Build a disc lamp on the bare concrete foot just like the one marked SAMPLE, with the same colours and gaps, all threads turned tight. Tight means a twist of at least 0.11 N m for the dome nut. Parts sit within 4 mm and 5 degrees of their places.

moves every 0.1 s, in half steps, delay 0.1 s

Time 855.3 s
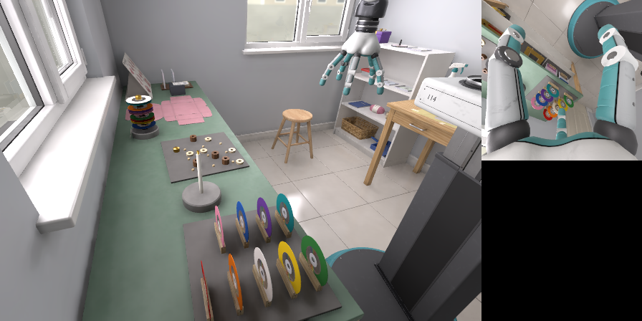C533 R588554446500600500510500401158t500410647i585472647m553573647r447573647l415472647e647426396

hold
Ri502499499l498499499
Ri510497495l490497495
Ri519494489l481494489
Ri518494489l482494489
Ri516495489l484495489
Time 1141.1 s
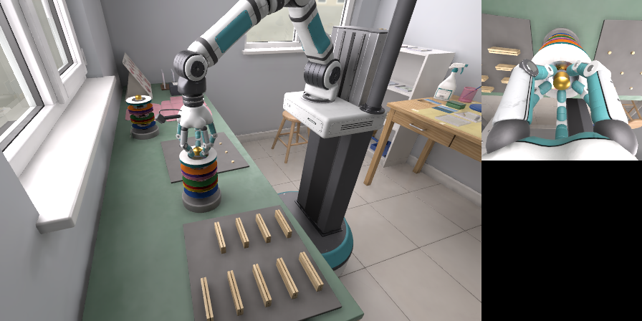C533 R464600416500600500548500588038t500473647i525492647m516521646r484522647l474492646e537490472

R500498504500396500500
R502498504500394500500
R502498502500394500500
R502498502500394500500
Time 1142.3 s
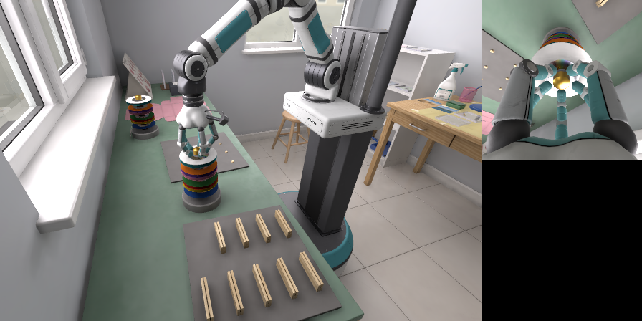C533 R465600416500600500404500472038t500473647i525492647m516521646r484522647l474492647e537490472

R500498504500394500500
R502498502500394500500
R502498502500394500500
R502496502500394500500
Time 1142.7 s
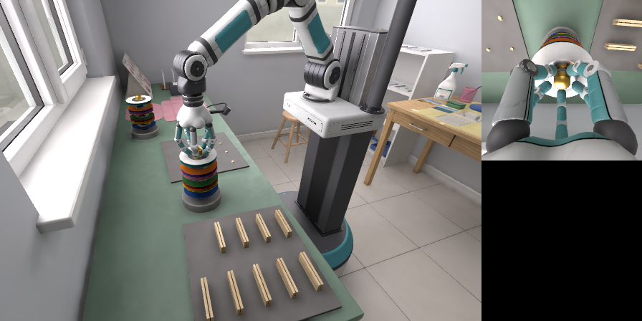C533 R464600416500600500452500412038t500473647i525492647m516521646r484522647l474492647e537490472

R500496502500394500500
R500498504500394500500
R502498504502394500500
R502498502500394500500
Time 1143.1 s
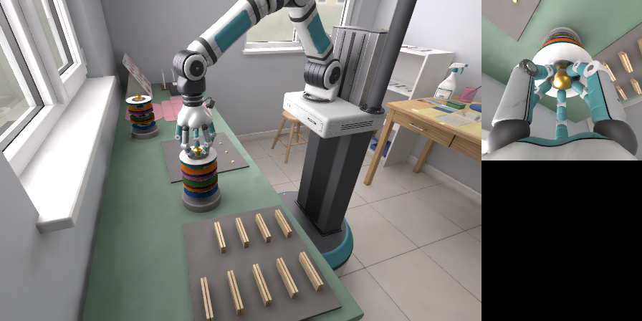C533 R464600417500600500528500404038t500473647i525492647m516521646r484522647l474492647e537490472

R502498502500394500500
R500498504500394500500
R500498502500398500500
R500498502500434500500
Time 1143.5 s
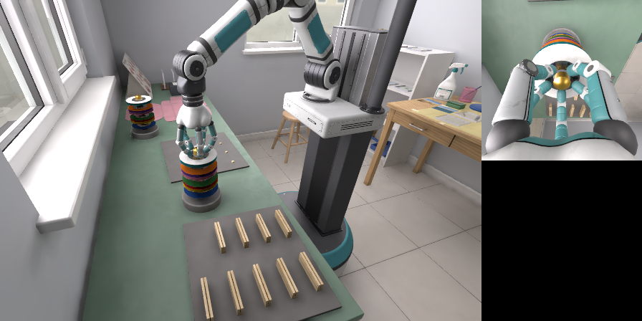C533 R464600417500600500588500452038t500473647i525492647m516521646r484522647l474492647e537490472

R502498502500474502500
hold
hold
Rt500501500i499500500m499500500r501499500l502500500
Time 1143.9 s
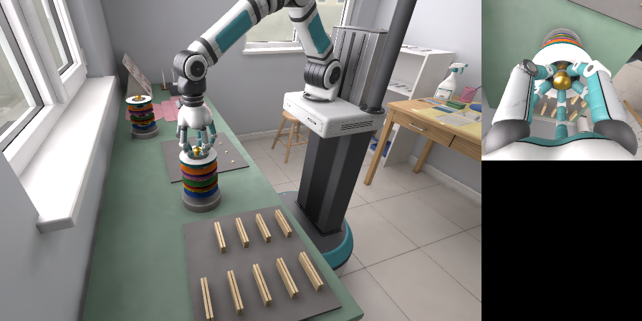C533 R464600416500600500596500471038t500473647i525492647m516521646r484522647l474492647e537490472

Rt500505500i495501500m497497500r503496500l505502500
Rl506502500
Rt500505500i495502500m498496500r503496500l506502500
Rt500505500i495502500m498496500r503496500l506502499
Rt500505500i495502500m497496500r503496500l506502499
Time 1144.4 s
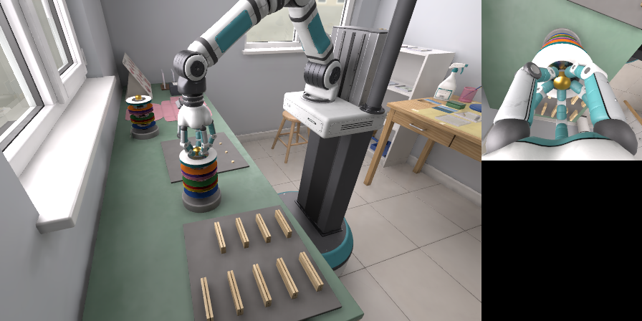C533 R464600416500600500596500471029t500479647i521493647m513518647r487518647l480494647e537490472

Rt500502499i496501498m498498499r502497498l504501498
Rt500507495i489504493m493491494r507490493l512504493
Rt500513492i481506488m489484488r512484488l519506488
Rt500515492i479507487m488483488r513483488l521507487
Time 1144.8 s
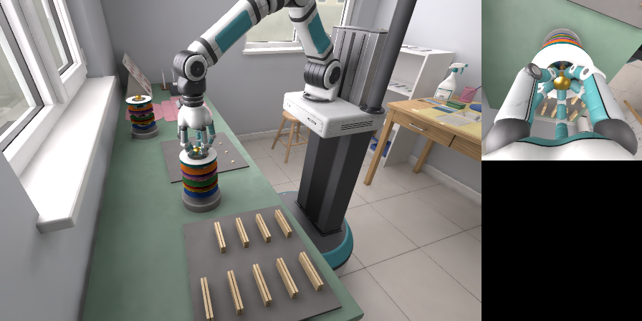C533 R464600416500600500596500471025t500480646i519494646m512517646r488517646l482494647e537490472

R500496504498502500500t500514493i480507488
R500498504498510500500
R502500502500524500500r511483489
R502500502500556500500
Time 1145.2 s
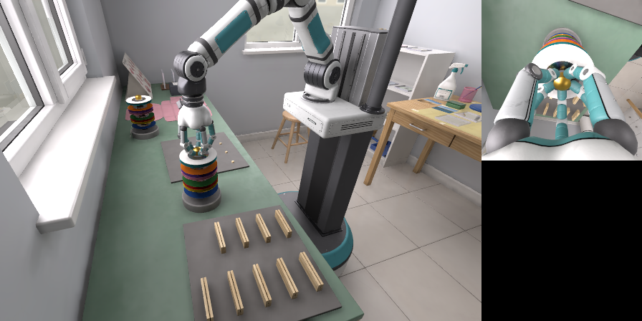C533 R464600416500600500594500466024t500481646i518494646m512517646r489517646l482495646e537490472

R502500502500586500500
R502500502500602500500
R502500502500606500500
R500500502498606500500
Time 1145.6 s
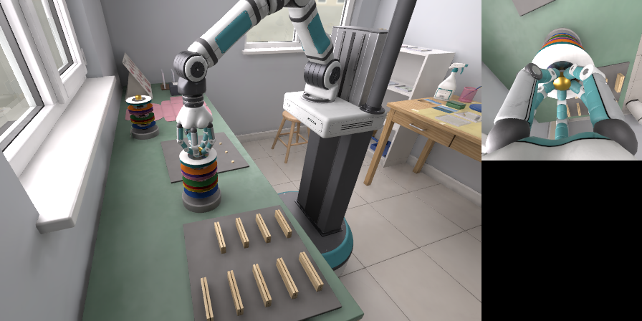C533 R464600417500600500555501417024t500481646i518494646m512517646r488516646l482494646e537490471

R500500502498606500500
R500500502498606500500
R500500502500606500500
R500500502500608500500
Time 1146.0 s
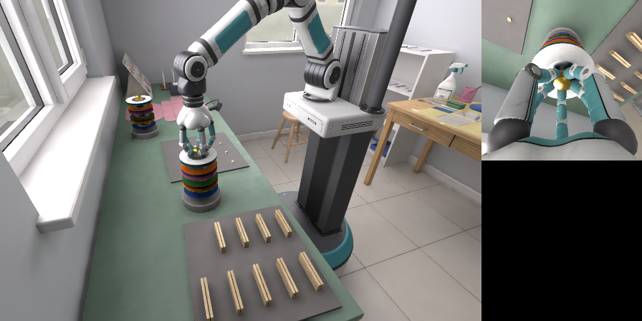C533 R465600417500600500480500402024t500481646i518494646m512517646r488516646l482494646e537491471

R500500502498608500500
R500500502498606500500
R500500502498606500500
R500498500500606500500
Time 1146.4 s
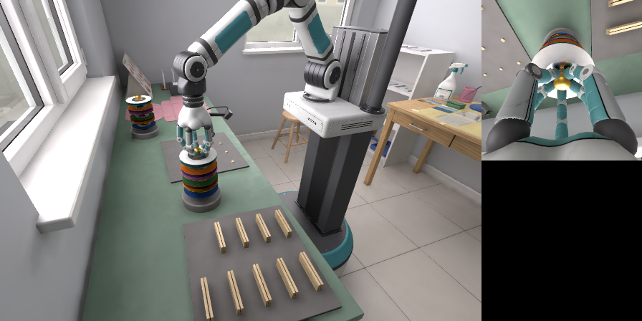C533 R465600417500600500416500445024t500481646i518494646m512517646r488516646l482494646e537491471

R500498502500606500500
R498498502498606502500
R498498502498606502500
R498498502500606500500
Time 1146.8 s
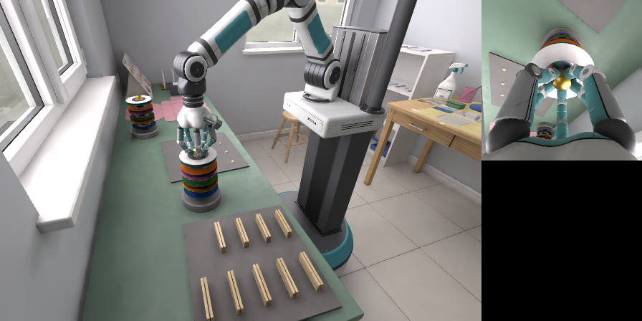C533 R465600417500600500402500521024t500481646i518494646m512517646r488516646l482494646e537491471

R498498502500606500500
R498498502500608502500
R500498504500608502500
R500498504498606502500i481508488m490483489r510483489l519507489
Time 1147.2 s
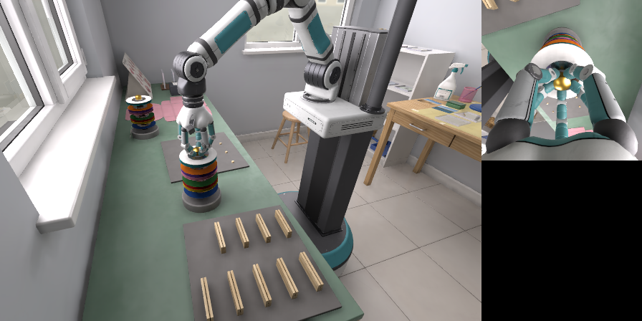C533 R465600416500600500446500584024t500481646i518494646m512517646r488516646l482494646e537491471

R498498504498606502500
R498498504500606500500
R498498504500606500500
R500498504500606500500
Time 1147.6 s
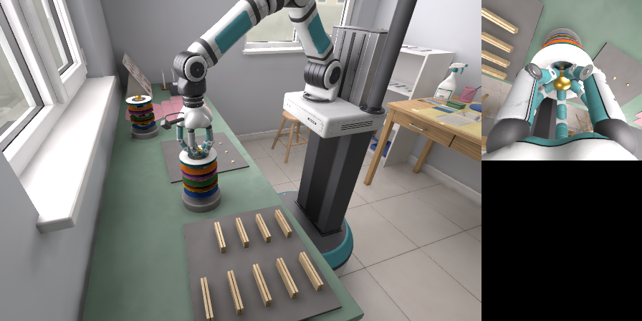C533 R465600416500600500521500598024t500481646i518494646m512517646r488516646l482494646e537491471

R500498504500576500500
R500498504500532500500
hold
hold
